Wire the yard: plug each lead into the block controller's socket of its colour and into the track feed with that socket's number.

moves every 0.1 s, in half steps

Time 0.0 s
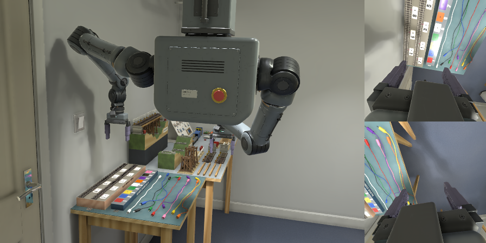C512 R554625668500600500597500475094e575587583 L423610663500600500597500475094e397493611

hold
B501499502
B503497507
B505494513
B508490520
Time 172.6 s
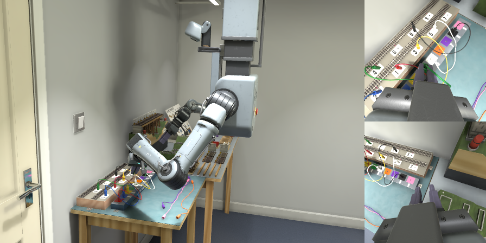C512 R471639766438576482473500596023e586600789 L442656674473578557595513527010e495621571

L488548497507462482500
L494548499505480489500
L497542500502492496500
L500528500
L502516499500500500500
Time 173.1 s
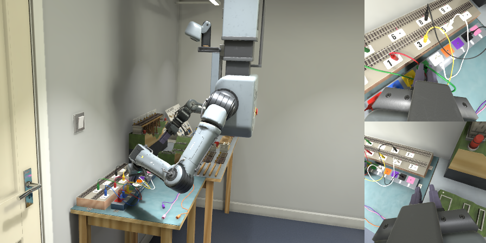C512 R471639766438576482473500596023e586600789 L440668674469579553586500551010e500625572

L500510500
L500506500
hold
L500502500
hold
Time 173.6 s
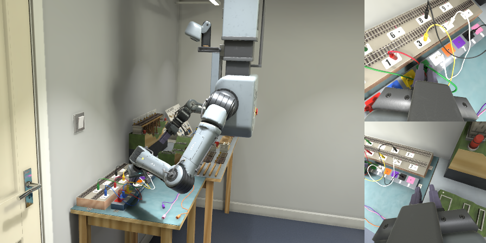C512 R471639766438576482473500596023e586600789 L440670674469579553586500551010e501625572

L500500500
hold
hold
L500504500
L500506500
L500506500
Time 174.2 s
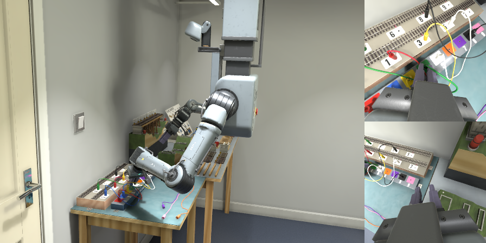C512 R471639766438576482473500596023e586600789 L440670674469579553586500551010e501625572

L500506500
L500508500
L500510500
L500510500
L502510499
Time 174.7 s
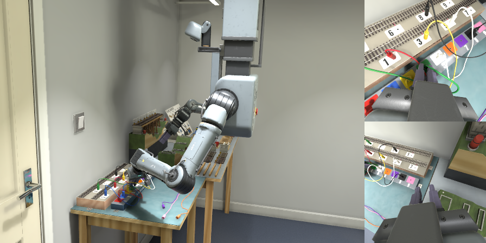C512 R471639766438576482473500596023e586600789 L440673674469579553586500551010e502625571

hold
hold
hold
L504514495496500498500
L505524494
L507528492496500498500
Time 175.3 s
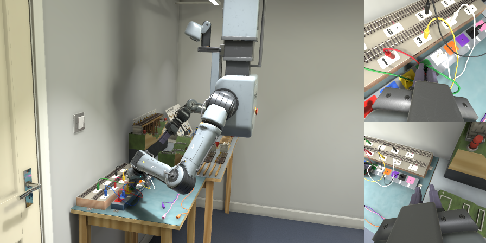C512 R471639766438576482473500596023e586600789 L440674674469579553586500551011e502625571

L508530491
L508528491493500498500
L510530490
hold
L510530490
hold
